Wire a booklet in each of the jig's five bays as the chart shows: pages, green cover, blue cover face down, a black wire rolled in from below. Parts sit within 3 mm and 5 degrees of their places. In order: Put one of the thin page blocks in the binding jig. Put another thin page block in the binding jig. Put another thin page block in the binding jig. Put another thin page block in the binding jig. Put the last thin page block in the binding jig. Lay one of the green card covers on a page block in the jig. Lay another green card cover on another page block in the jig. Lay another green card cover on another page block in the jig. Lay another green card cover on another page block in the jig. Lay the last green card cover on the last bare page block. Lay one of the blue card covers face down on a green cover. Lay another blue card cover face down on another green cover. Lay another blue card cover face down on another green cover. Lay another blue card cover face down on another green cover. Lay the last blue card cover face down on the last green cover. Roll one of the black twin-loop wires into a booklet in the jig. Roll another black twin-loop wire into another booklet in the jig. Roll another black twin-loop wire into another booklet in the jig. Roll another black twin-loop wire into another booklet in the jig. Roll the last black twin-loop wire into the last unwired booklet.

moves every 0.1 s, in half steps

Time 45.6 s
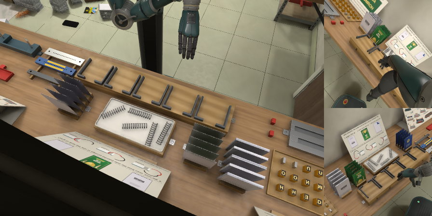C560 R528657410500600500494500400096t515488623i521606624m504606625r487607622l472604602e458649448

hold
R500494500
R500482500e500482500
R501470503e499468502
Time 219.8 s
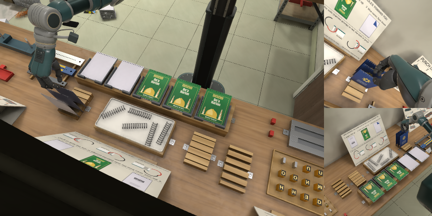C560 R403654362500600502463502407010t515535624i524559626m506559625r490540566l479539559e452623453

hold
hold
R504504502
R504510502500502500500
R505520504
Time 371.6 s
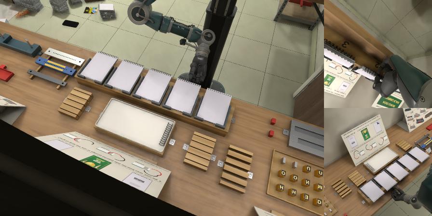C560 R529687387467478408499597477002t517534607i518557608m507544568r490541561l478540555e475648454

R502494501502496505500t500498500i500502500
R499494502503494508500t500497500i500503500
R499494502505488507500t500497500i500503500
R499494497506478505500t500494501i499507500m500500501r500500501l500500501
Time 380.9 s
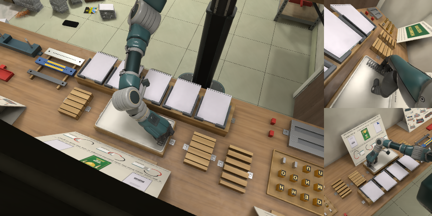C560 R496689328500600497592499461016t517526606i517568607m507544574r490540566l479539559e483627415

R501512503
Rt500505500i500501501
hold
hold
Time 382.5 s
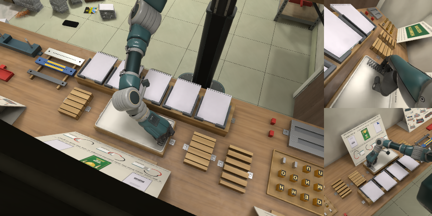C560 R496689328501600497592498461009t517533606i517570606m507544574r490540566l479539559e483627414

Rl500500497
Rm500500497r500500497
Rm500500497r500501498l500501498
Rm500500497r500501498
hold
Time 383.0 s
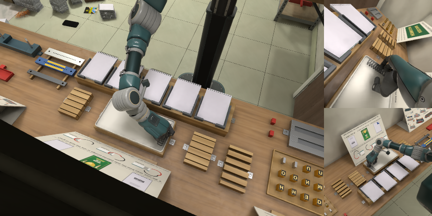C560 R496689328501600497592498461011t517531606i517569606m507544570r490540562l479540556e483627414

hold
hold
Rl500500499
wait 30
R500502504
R505492509502504501500
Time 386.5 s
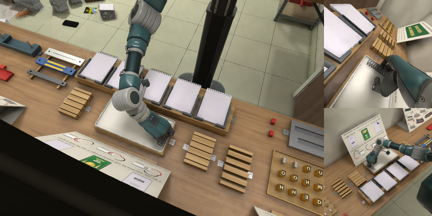C560 R495689328500600497592498461011t517531606i517569606m507544569r490541561l478540555e483627415

R517472519502514501500
R533452533501524503500t500501500e453526562
R547452549499536502500i500499500
R558466559500546500500t500499501i500499501m500500506r500499505l501499505
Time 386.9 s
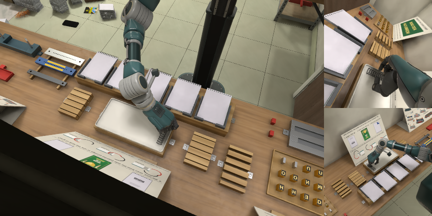C560 R499683333499600498586500449010t517531606i517569607m507544569r490541561l478540555e474633427

R568474566500556500500t500502501i500496501
R578480573500566500500i501496501
R584486580501572498500i501495500l500500501
R585490583499574497500i501495500
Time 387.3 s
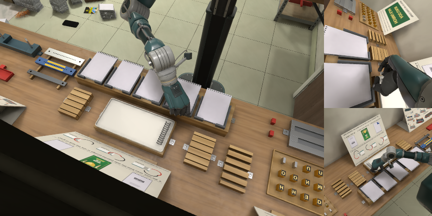C560 R514678348498600499556500417007t518533607i518565608m507544574r491540566l479539559e472642445

R582494579498574499500t500501500i500495500
R582500579500574500500t500501500i500495500
R577506579500574500500t500502500i500495500
R570512576500570500500t500502500i501495500
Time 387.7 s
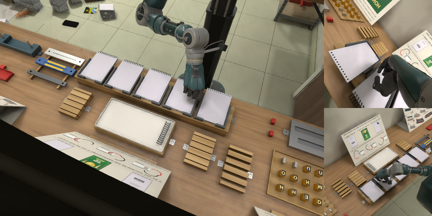C560 R531678366499600499505499400002t518534607i518559608m507544574r491540566l479539559e487656456

R557514563500556500500t500503500i501495500
R539514543501536503500i501495500
R522512524501520503500t500503499i500496499
R509506509502508501500
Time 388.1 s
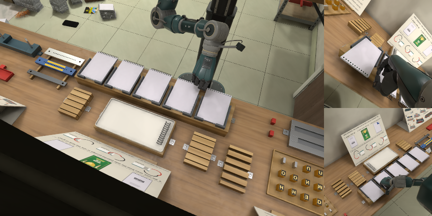C560 R542681378498600499469499405000t518537607i519553608m507544574r491540566l479539559e501662462

Rt500504500
Ri500499500
Rt500504500
R502494501500502500500t500495500i499507500
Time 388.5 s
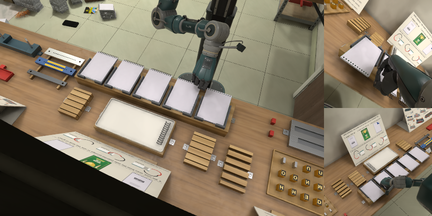C560 R542681378498600500467499406000t517540607i519552608m507544574r491540566l479539559e501662462

R498478499500508500500t500489500i499512499
R489458490500522500500t499487499i498515499
R476442475500542500500t500489500
R464440460499560502500t500494500
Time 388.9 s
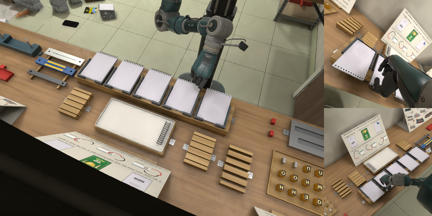C560 R540675377499600500456499410010t517529606i518565607m507544574r491540566l479539559e507662456

R453454449499570502500
R447472439500574500500
R440488431498576499500e566480432
R438500426497576501500e573474431
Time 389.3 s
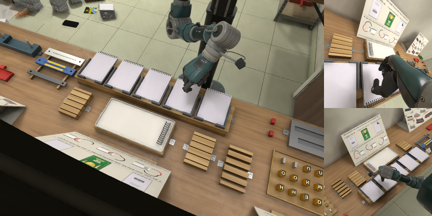C560 R527666363500600500413500450016t517525607i517568607m507544574r491540566l479539559e520659441

R437512423499576502500e559462422
R435524418499574502500e532448411
R437534414499570502500e497436403
R441540419499562502500e472428405
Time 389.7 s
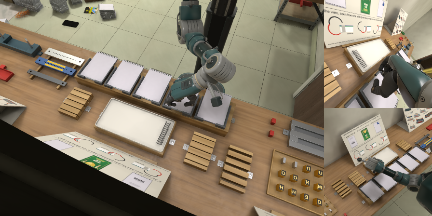C560 R515670347500600501400500497016t517525607i517568607m507544574r491540566l479539559e527649423

R451542432497548501500e464430418
R458542444497536501500e469430430
R465540452498528499500e478424434
R474534461498520499500e487426443
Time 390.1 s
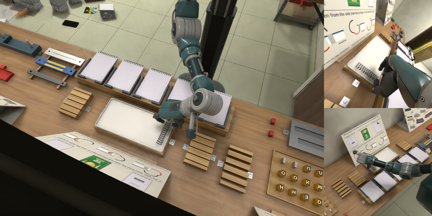C560 R504681332500600501406500533016t517525607i517568607m507544574r491540566l479539559e521633406

R483528474500510500500e497438456
R492514489500504500500
R498502499
hold
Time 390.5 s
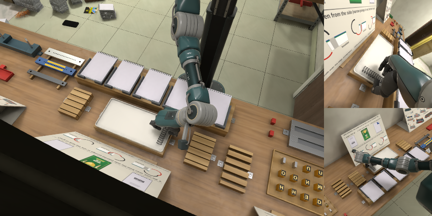C560 R501684328500600501408500539016t517525607i517568607m507544574r491540566l479539559e521625401

hold
hold
hold
hold
R502498505
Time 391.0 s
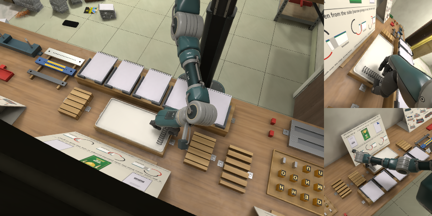C560 R501685328500600500408500538016t517525607i517568607m507544574r491540566l479539559e521625401

hold
hold
R501498503
R498504504496500494500
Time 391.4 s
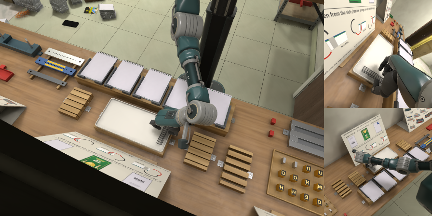C560 R501685328501600500408501538016t517525607i517568607m507544574r491540566l479539559e520625401

R497512505493500486500e472516511
R497524507492502480500e464518516
R497528507491502478500e465518517
R500522504494500484500e480508510
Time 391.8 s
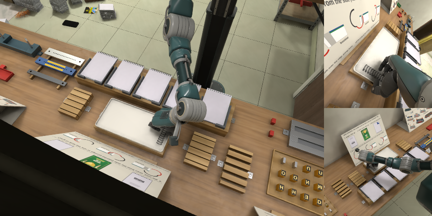C560 R501690329515599494409516539016t517525607i517568607m507544574r491540566l479539559e514630405

R501514503e490498502
Re499494497
hold
hold
R503500504t500503500i500498500
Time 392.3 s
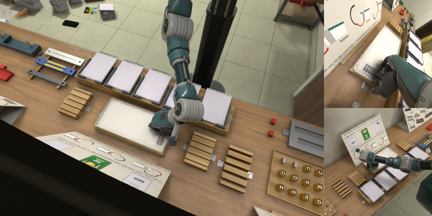C560 R501691329516599494409517538016t517525607i517568607m507544574r491540566l479539559e513630405

Rt500505500i500495500
hold
Ri500495500
Rt500502500i500495500
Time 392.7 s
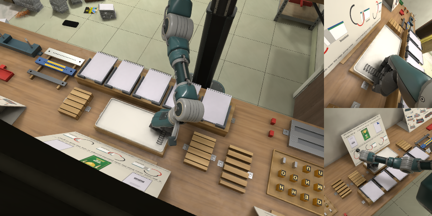C560 R501691329516599494409517538010t517530607i518564608m507544574r491540566l479539559e513630405

hold
Rt500498499i500499499
Rt500500499i500499499m500500497r499501498l500500498
Rt500502499i500498499r500500497
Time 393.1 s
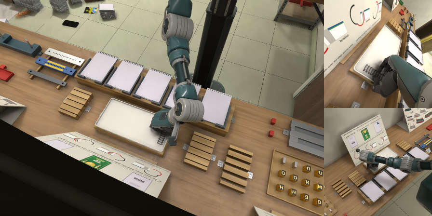C560 R501691329516599494409517538009t517529606i518562607m507544574r490540566l479539559e513630405

Rm500500497l500500497
Rm500500497r500500497
Rm500500497l500501498
hold
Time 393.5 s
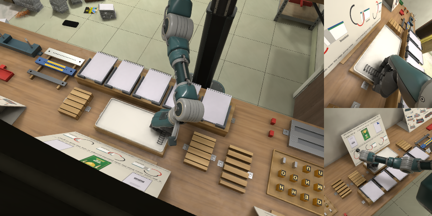C560 R501691329516599494409517538008t517530606i518562608m507544570r490540562l479539556e513630405

R502498501r500501499
R503490504
R505480504498496499500e485502504
R510466511498482499500e464512516
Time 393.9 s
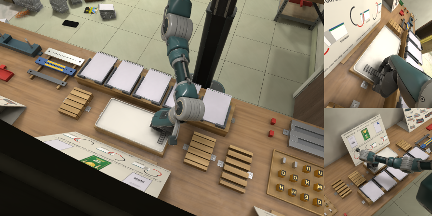C560 R501689329516598493409518537007t517531606i518562608m507544569r490541561l478540555e511631406

R516456519500466500500e449516524
R523464526502444501500e445524536
R526476528502428501500e446528543
R526482528501422498500
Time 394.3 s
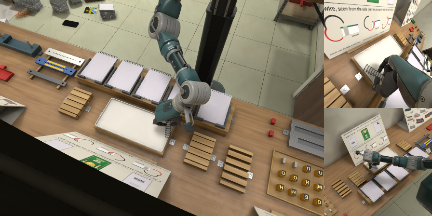C560 R505682334517599500401517500007t517531606i518562608m507544569r490541561l478540555e500637414

R527486526501420498500
R527490526500420500500
R527492526500420500500
R529492527501420498500e445496536
